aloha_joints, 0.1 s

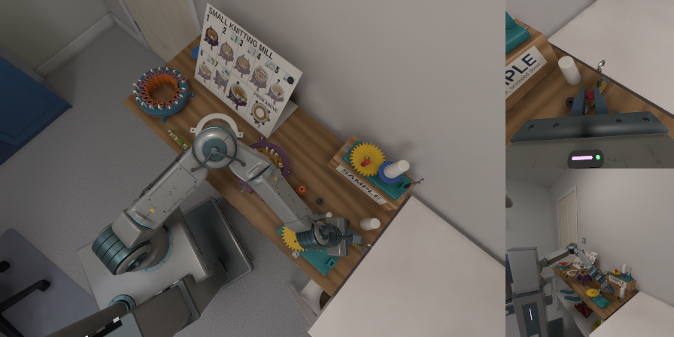R joints 74 66 -66 103 -56 -39 -81, -263 -592 71, -39 -61 -68, -84 54 0, 15. Torso joints 483. Base. Camera -108 -324 937, 24 -12 -96, -51 -86 -2
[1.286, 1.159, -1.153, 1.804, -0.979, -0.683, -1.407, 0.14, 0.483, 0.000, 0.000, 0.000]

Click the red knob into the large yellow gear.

[1.257, 1.105, -1.201, 1.917, -0.971, -0.825, -1.556, 0.00, 0.483, 0.000, 0.000, 0.000]
